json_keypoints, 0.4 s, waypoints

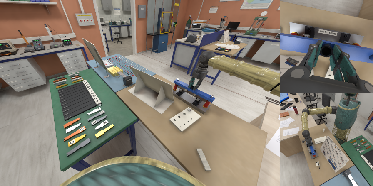R 851 -192 156, 0 0 -100, -63 -78 0, 32. Base. Camera 130 26 613, 72 24 -65, 32 -95 0
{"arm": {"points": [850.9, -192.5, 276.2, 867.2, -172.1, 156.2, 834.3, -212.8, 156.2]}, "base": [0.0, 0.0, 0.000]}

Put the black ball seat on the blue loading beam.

{"arm": {"points": [850.8, -192.0, 275.8, 872.6, -164.9, 155.8, 828.8, -219.0, 155.8]}, "base": [0.1, 0.0, 0.000]}
